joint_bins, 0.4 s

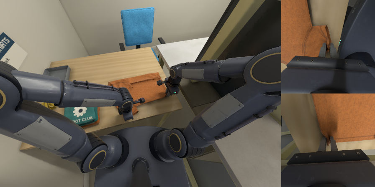R joints -1 16 1 119 -27 49 -80, 374 -228 14, 0 0 -100, 98 17 0, 13. L joints -34 19 11 134 -25 45 -14, 240 51 14, 0 0 -100, -99 -17 0, 13. Torso joints 386. Base. Head -5 58. Camera 40 -6 585, 53 -5 -85, -9 -100 0

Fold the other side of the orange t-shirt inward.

127 131 128 124 128 129 129 15 131 129 126 126 126 127 125 15 128 128 128 128 128 128
